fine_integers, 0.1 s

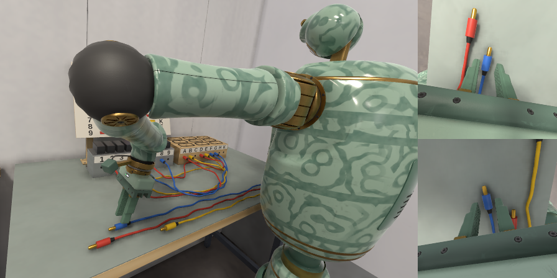R 311 -326 41, 3 -16 -99, -99 -16 -1, 27. L 305 456 39, 0 26 -97, 100 1 0, 27. Base. Camera -158 632 378, 71 -67 -23, -65 -74 15
31117,-32646,4101,23063,-19698,1998,2668,30455,45602,3943,-20646,-20964,-2789,2664,0,0,0

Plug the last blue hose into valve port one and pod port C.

31085,-32566,1794,23090,-19686,2010,2668,30477,45573,1775,-20661,-20971,-2791,2664,-3,0,0
